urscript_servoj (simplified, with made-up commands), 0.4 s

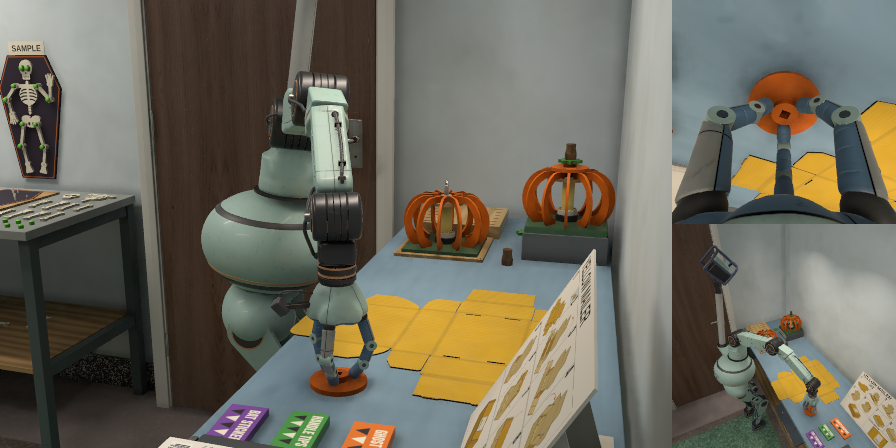R joints 72 69 50 9 58 -156, 182 -647 803, 0 0 -100, 17 98 0, 31, tips 0 -23 147, 21 12 147, -21 12 147. Torso joints 277. Base. Camera 368 -1723 1307, -17 96 -24, 99 17 -1
servoj([1.2513, 1.2061, 0.8809, 0.1560, 1.0181, -2.7283])
rq_move(199)
set_thumb([0.000, -0.023, 0.147])
set_index([0.021, 0.012, 0.147])
set_middle([-0.021, 0.012, 0.147])
set_torso([0.277])
set_base([0.000, 0.000, 0.0000])

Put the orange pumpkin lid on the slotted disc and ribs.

servoj([1.2530, 1.1916, 0.8908, 0.1571, 1.0217, -2.7299])
rq_move(233)
set_thumb([0.000, -0.012, 0.143])
set_index([0.008, 0.005, 0.141])
set_middle([-0.008, 0.004, 0.141])
